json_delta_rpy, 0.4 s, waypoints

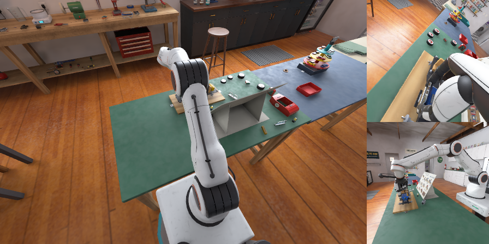R 746 -213 94, 0 1 -100, -1 -100 -1, 28, tips 21 33 177, 21 101 178, 9 64 89, -14 61 79, -31 59 72. Base. Camera 12 126 733, 56 -24 -79, -39 -92 0

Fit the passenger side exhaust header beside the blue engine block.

{"arm": {"position": {"x": 0.3, "y": 0.2, "z": -5.6}, "rotation": {"roll": 0.1, "pitch": 0.0, "yaw": 0.0}, "grip": 0.09, "thumb": {"thumb_x": 1.0, "thumb_y": 16.5, "thumb_z": -3.2}, "index": {"index_x": 2.1, "index_y": -16.9, "index_z": -3.3}, "middle": {"middle_x": 0.0, "middle_y": -1.3, "middle_z": 1.1}, "ring": {"ring_x": -0.4, "ring_y": -0.3, "ring_z": 0.1}, "little": {"little_x": 0.8, "little_y": -0.4, "little_z": 0.4}}, "base": {"forward": -0.6, "left": 0.0, "turn_left": 0.0}}
